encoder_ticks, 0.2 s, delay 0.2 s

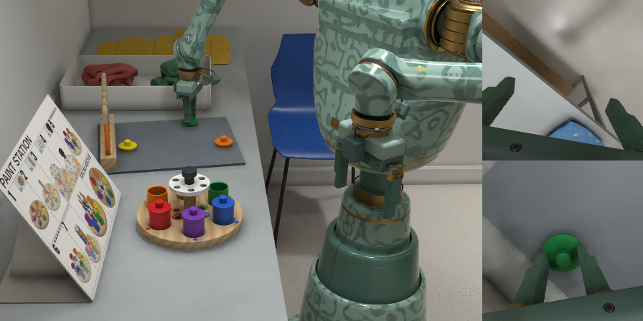R joints -6 95 -46 96 100 -38 60, 231 -573 34, 1 0 -100, 73 69 1, 35. L joints 96 73 -92 113 125 -108 74, 410 369 272, 1 0 -100, 0 100 0, 110. Torso joints 398. Base. Camera 1136 1109 843, -49 -75 -45, -84 54 1
1978,3133,1525,3141,3187,1617,2735,35,3140,2878,1007,3329,3470,814,2894,110,398,0,0,2048

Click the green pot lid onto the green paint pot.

1978,3129,1527,3138,3181,1616,2739,9,3140,2878,1007,3329,3470,814,2895,110,398,0,0,2048
